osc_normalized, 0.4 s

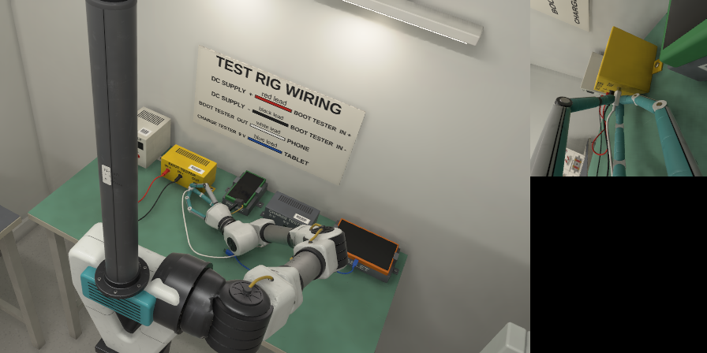R 638 193 40, 51 85 -15, -23 -3 -97, 1, tips 0 -13 197, 5 2 200, -1 3 198. Base. Camera -427 -312 1233, 71 18 -68, 38 -91 16

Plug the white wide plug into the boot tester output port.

[0.042, 0.003, 0.008, 0.003, 0.019, 0.004, 0.37, 0.000, 0.000, 0.000, 0.000, 0.000, 0.000, 0.000, 0.000, 0.000, 0.000, 0.000, 0.000]
